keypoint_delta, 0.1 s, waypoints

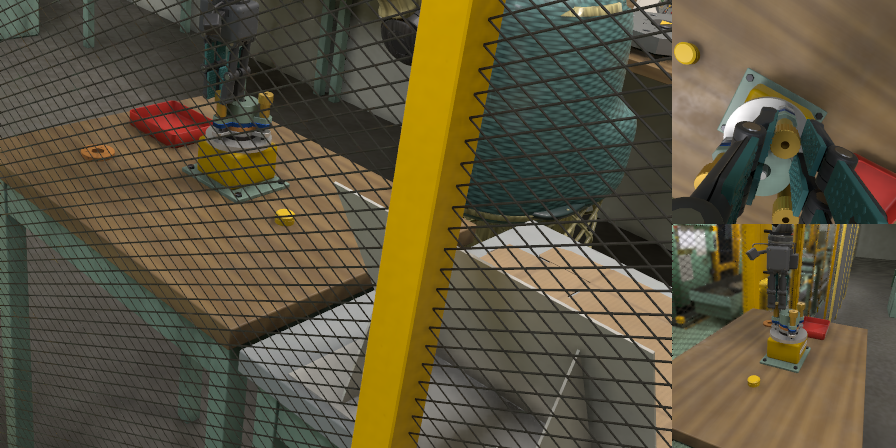R -120 550 1491, -1 100 1, -85 -1 53, 22. Camera 726, 5 46 89, 99 -12 0

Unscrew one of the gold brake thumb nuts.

R498500499484501519516501475
